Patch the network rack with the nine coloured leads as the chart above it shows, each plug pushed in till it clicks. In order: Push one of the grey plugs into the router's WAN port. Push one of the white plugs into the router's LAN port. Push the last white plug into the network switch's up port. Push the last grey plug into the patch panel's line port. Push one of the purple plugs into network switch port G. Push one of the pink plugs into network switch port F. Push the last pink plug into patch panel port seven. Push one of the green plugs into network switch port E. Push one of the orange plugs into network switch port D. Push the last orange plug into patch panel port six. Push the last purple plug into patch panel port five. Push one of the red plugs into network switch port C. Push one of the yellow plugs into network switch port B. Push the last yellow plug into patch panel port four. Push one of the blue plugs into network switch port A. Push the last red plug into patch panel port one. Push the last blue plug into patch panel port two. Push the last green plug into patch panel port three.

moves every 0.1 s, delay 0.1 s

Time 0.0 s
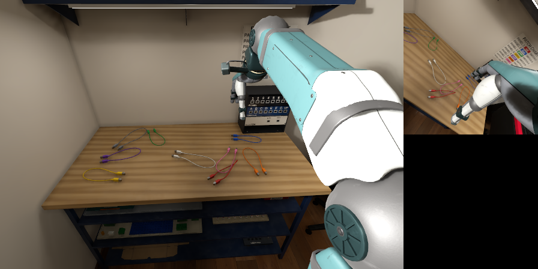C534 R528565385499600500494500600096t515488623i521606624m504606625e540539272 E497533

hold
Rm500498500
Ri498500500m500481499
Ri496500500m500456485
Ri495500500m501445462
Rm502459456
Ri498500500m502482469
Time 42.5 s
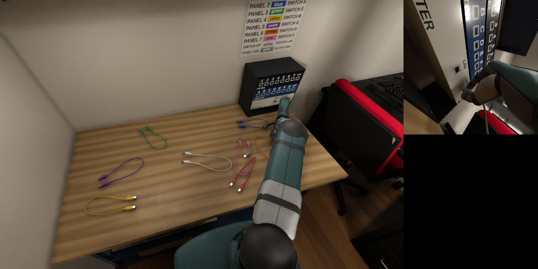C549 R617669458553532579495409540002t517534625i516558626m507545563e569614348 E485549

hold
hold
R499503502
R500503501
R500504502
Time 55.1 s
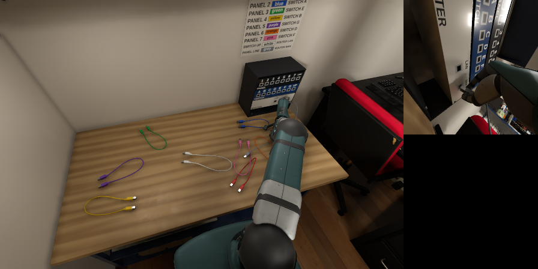C549 R617668456561526575484412544002t515534624i516557626m506544565e568613348 E485549

R501500499i501493498
R501500497m500500501
hold
Rt500506499
hold
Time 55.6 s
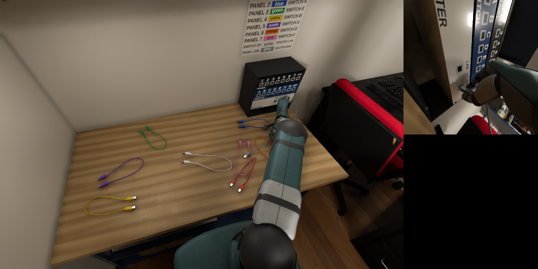C549 R617668457560527575484412544001t515534624i516557626m506544565e568613347 E485549

hold
R500500501499500499500t501508498i502491497
R501499502497501499500t501506498i501493498m500500499
R501498502496501499500
R500498501
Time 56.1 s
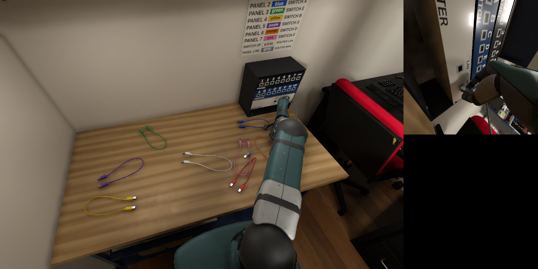C549 R617668457561528574484413546001t515534624i516557626m506544565e568613347 E485549

R500499502498500500500
R500500503
R499499503
R499499502
R499500502
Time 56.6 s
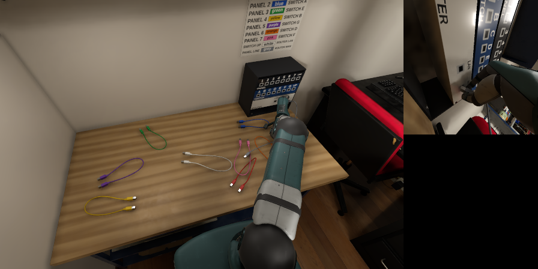C549 R617668458561530573483414549002t515534624i516557626m506544565e568611347 E485549

hold
hold
Rt501508498i501492497
Rt502509498i502490497
Rt502510497i502489496m500500499
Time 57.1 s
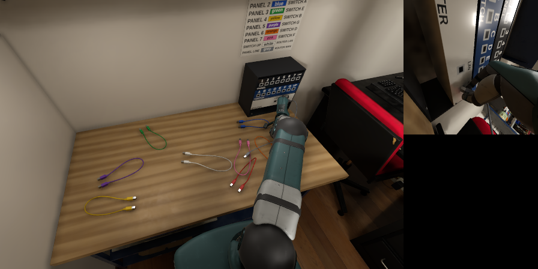C549 R617668458561530573483414549001t515534624i516557626m506544565e568612348 E485549

R500500501t502512497i502488496
Rt502513496i502486495
R501500501m500501499
R501500502501500500500
R501500502t503513496
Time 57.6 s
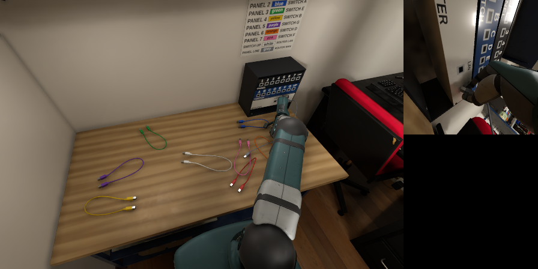C549 R617668459561530573483414549001t514535624i516556626m506545564e568612348 E485549

R501499502t503512496i502488495
R502499502t503513496i502486495
R501499501501500500500
R500499501t503512497i502489496
Rt503510497i502490496
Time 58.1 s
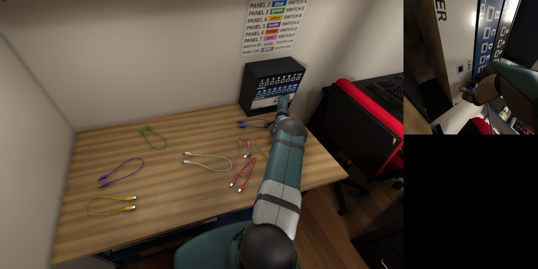C549 R618667459561529574483414548001t515534624i516556626m506546563e568613347 E485549

Rt502509497i501492497
Rt502511497i502491497
R500500501t502513496i502489496
Rt502515496i502488496
Ri502488495
